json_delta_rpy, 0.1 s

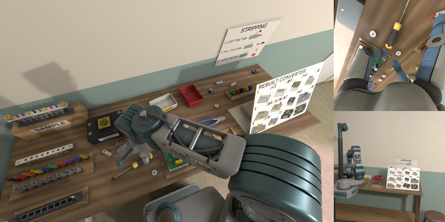R -62 408 129, 0 0 -100, 18 98 0, 21, tips 0 -19 156, 122 0 139, 0 21 155, -123 0 139. Base. Head 70 58. Camera -36 228 696, 18 50 -85, 94 -34 0

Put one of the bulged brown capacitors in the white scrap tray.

{"arm": {"grip": 0.16, "thumb": {"thumb_x": 0.0, "thumb_y": -4.6, "thumb_z": 1.5}, "index": {"index_x": 1.5, "index_y": 0.0, "index_z": -0.6}, "middle": {"middle_x": 0.0, "middle_y": 4.8, "middle_z": 2.8}, "ring": {"ring_x": -1.3, "ring_y": 0.0, "ring_z": -0.8}}, "base": {"forward": 28.4, "left": 0.0, "turn_left": -0.1}}
